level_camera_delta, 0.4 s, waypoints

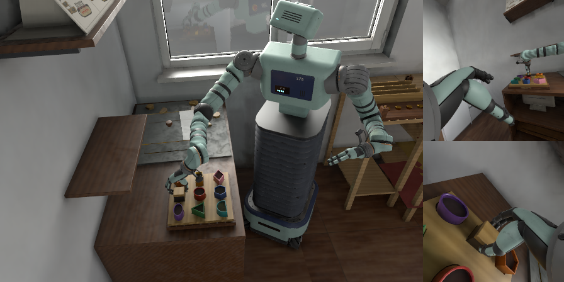R -190 931 827, 0 100 0, -100 0 -5, 45, tips 13 9 104, 20 67 105, 5 67 105. L 442 842 878, -78 62 11, 52 53 67, 81, tips 13 10 103, 18 -89 104, 3 -90 105. Base. Camera 1005, -4 63 78, 100 6 0

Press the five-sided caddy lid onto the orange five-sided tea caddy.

R490470540500501500518t500491500i500511500m500511500 L500500500500500500500 B500500500
